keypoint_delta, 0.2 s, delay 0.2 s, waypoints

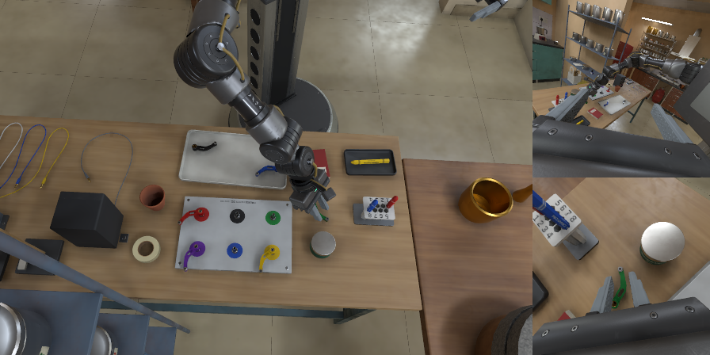R 187 953 366, 43 86 -28, -55 0 -84, 27. L 483 595 774, -85 7 -52, -52 -13 84, 110. Camera 987, 4 90 44, 100 -4 0

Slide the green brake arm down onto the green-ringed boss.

R508517494500501500500500500 L500500500
